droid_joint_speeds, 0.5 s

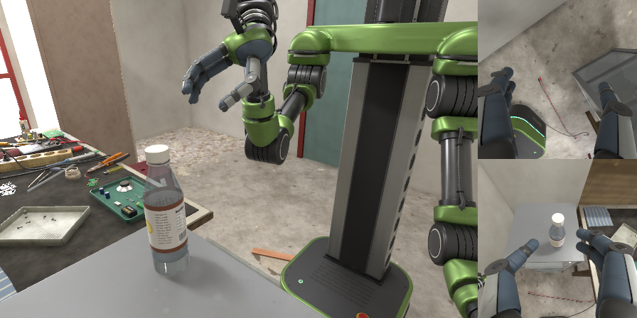R joints -15 66 101 -152 111 -75, 713 -36 1156, 80 -4 -60, 3 -99 10, 58, tips 0 -38 146, 12 37 146, -12 37 146. L joints 27 30 60 40 -67 108, 668 438 528, 11 2 -99, 81 -58 8, 126, tips 0 75 145, 12 -74 147, -12 -74 147. Torso joints 347. Camera 1022 308 1247, -68 -62 -40, -67 74 -1

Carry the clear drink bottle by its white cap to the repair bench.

[-0.02, 0.01, -0.04, -0.06, 0.01, -0.05, 0.54, 0.000, 0.000, 0.000, 0.000, 0.000, 0.000, 0.000, 0.000, 0.000, 0.00, 0.00, 0.00, 0.00, 0.00, 0.00, 0.00, 0.000, 0.000, 0.000, 0.000, 0.000, 0.000, 0.000, 0.000, 0.000, 0.000]
